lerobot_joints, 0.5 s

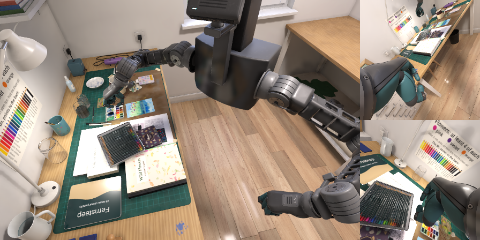R joints -8 66 21 141 47 -103 65, 400 -401 989, 0 1 -100, 82 -57 0, 6, tips 18 32 106, 18 62 107, 6 44 74, -10 40 66. L joints -19 77 31 112 112 -83 -52, 402 402 985, -1 0 -100, -35 94 0, 6, tips 18 -32 107, 18 -63 108, 6 -44 74, -10 -40 66. Torso joints 364. Base. Camera 742 324 1678, -50 -44 -75, -62 78 -5
{"right_j1.pos": -7.8, "right_j2.pos": 66.1, "right_j3.pos": 20.9, "right_j4.pos": 140.5, "right_j5.pos": 46.6, "right_j6.pos": -103.3, "right_j7.pos": 65.3, "right_grip.pos": 6, "right_thumb_x.pos": 17.7, "right_thumb_y.pos": 32.2, "right_thumb_z.pos": 106.1, "right_index_x.pos": 18.1, "right_index_y.pos": 62.4, "right_index_z.pos": 107.5, "right_middle_x.pos": 6.5, "right_middle_y.pos": 43.8, "right_middle_z.pos": 73.9, "right_ring_x.pos": -10.0, "right_ring_y.pos": 40.4, "right_ring_z.pos": 65.9, "left_j1.pos": -18.7, "left_j2.pos": 76.6, "left_j3.pos": 30.7, "left_j4.pos": 112.2, "left_j5.pos": 111.9, "left_j6.pos": -83.0, "left_j7.pos": -51.7, "left_grip.pos": 6, "left_thumb_x.pos": 17.7, "left_thumb_y.pos": -32.2, "left_thumb_z.pos": 106.6, "left_index_x.pos": 17.7, "left_index_y.pos": -62.6, "left_index_z.pos": 108.3, "left_middle_x.pos": 6.5, "left_middle_y.pos": -43.7, "left_middle_z.pos": 74.1, "left_ring_x.pos": -9.9, "left_ring_y.pos": -40.2, "left_ring_z.pos": 65.9, "t1.pos": 364.3, "forward.pos": 0.0, "left.pos": 0.0, "turn_left.pos": 0.0}

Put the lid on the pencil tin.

{"right_j1.pos": -7.1, "right_j2.pos": 66.8, "right_j3.pos": 20.0, "right_j4.pos": 140.4, "right_j5.pos": 47.0, "right_j6.pos": -103.5, "right_j7.pos": 65.8, "right_grip.pos": 6, "right_thumb_x.pos": 17.6, "right_thumb_y.pos": 32.2, "right_thumb_z.pos": 106.1, "right_index_x.pos": 18.6, "right_index_y.pos": 61.9, "right_index_z.pos": 107.6, "right_middle_x.pos": 6.4, "right_middle_y.pos": 43.8, "right_middle_z.pos": 73.6, "right_ring_x.pos": -10.0, "right_ring_y.pos": 40.4, "right_ring_z.pos": 66.0, "left_j1.pos": -18.8, "left_j2.pos": 76.2, "left_j3.pos": 31.0, "left_j4.pos": 112.2, "left_j5.pos": 111.7, "left_j6.pos": -83.4, "left_j7.pos": -51.8, "left_grip.pos": 7, "left_thumb_x.pos": 17.6, "left_thumb_y.pos": -31.8, "left_thumb_z.pos": 106.8, "left_index_x.pos": 17.7, "left_index_y.pos": -62.5, "left_index_z.pos": 108.1, "left_middle_x.pos": 6.4, "left_middle_y.pos": -43.8, "left_middle_z.pos": 74.3, "left_ring_x.pos": -9.9, "left_ring_y.pos": -40.0, "left_ring_z.pos": 65.6, "t1.pos": 364.3, "forward.pos": 109.5, "left.pos": -92.6, "turn_left.pos": -15.6}
